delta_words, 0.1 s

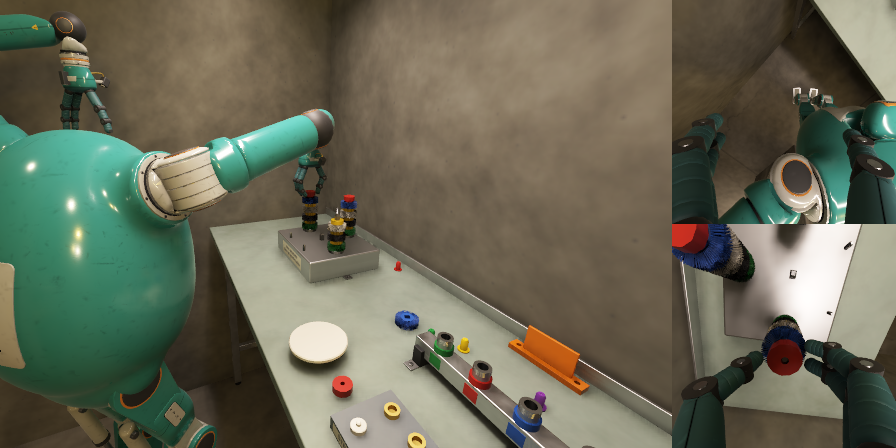R -81 271 1131, 0 100 1, -78 0 -63, 45, tips 0 -32 145, 12 30 147, -12 30 147. L -674 62 927, 0 100 0, 94 0 -35, 126, tips 0 75 145, 12 -74 147, -12 -74 147. Base. Camera 489, 1 33 94, 100 -3 0

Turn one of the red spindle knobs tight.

R left 1 up 1 ccw 27 close 16t500511500i500489500m500489500 L right 0 B500500500
